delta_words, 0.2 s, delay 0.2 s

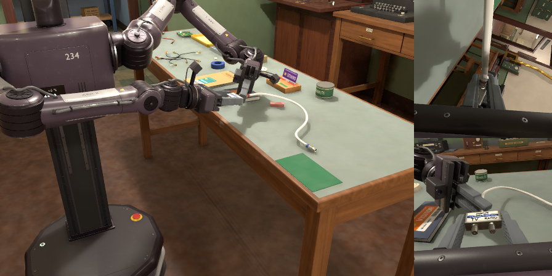R 64 431 1062, 85 23 47, 48 0 -88, 54. L 98 437 1082, -24 26 -93, 17 -94 -31, 10. Camera 1312, -1 47 88, 100 2 0

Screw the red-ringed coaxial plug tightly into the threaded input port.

R away 1 tipaway 0 close 10 L right 0 tipaway 1 open 15
